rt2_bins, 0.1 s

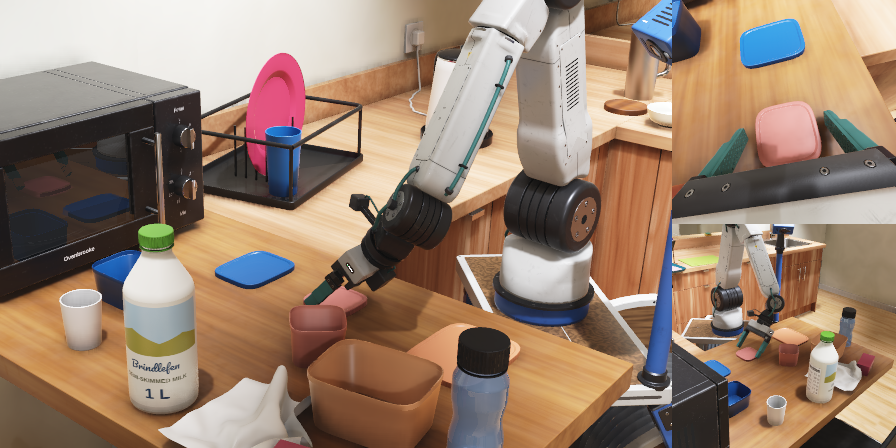R 629 107 26, 47 -46 -75, -70 -71 0, 106. Camera 788 1521 732, -10 -92 -38, -99 10 2

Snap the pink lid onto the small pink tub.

0 128 128 126 128 128 128 9
